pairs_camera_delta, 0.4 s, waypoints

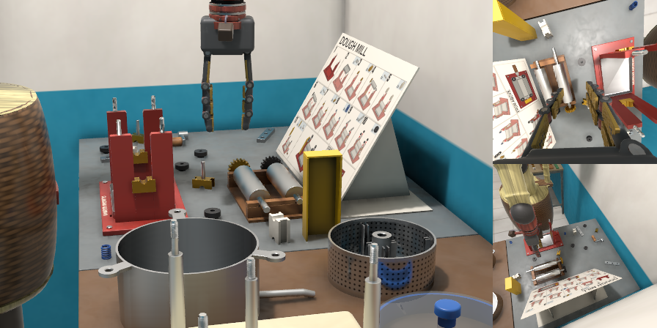R -33 -83 1438, -1 95 30, -100 0 -3, 50. Camera 523, -1 -95 -30

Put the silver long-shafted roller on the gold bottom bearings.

position x=+40 y=+77 z=+49 rotation rx=+0.4 ry=-9.7 rz=-3.6
